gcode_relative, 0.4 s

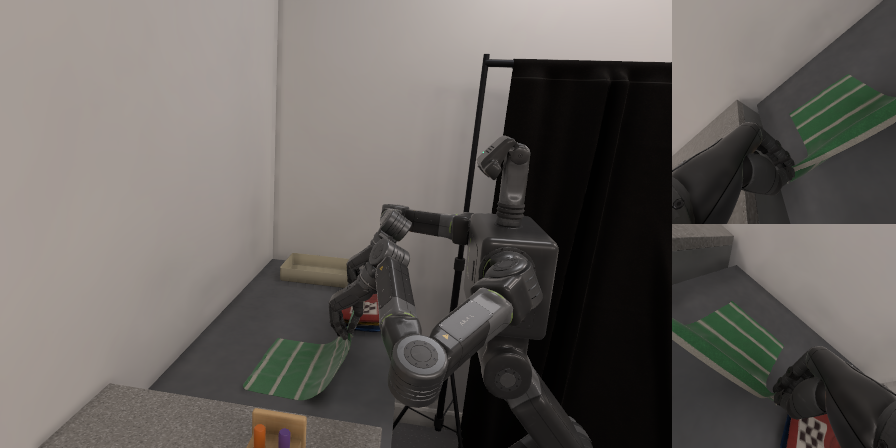R 374 -76 216, -9 0 -100, 100 0 -9, 0, tips 14 39 124, 22 49 125, 4 48 125, -13 47 122, -28 49 110. L 376 184 216, -8 -1 -100, -100 0 8, 0, tips 16 -40 124, 21 -52 126, 7 -50 127, -13 -47 122, -28 -49 109. Base. Camera 258 1221 760, 15 -96 -26, -98 -17 6

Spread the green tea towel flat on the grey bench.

T1 G91 G1 X14.7 Y-3.5 Z-13.9 A0.4 B1.4 C-2.3 S0.0
T2 G91 G1 X26.1 Y-4.0 Z-14.2 A0.2 B1.9 C-2.3 S0.0
